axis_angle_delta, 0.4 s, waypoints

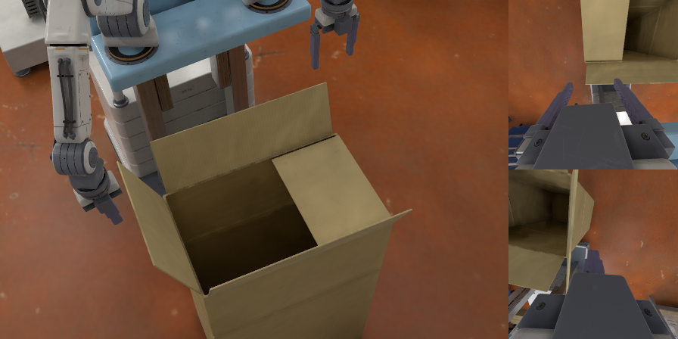R 666 -381 991, -3 10 -99, 3 -99 -10, 0. L 576 199 1114, 0 0 -100, 0 -100 0, 80. Camera 1426 -381 2109, -53 23 -81, 45 89 -4

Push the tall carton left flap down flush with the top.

right position: 3.2 0.8 -4.8; rotation: 0.91 -0.31 0.29 0.5
left position: 0.0 0.0 0.0
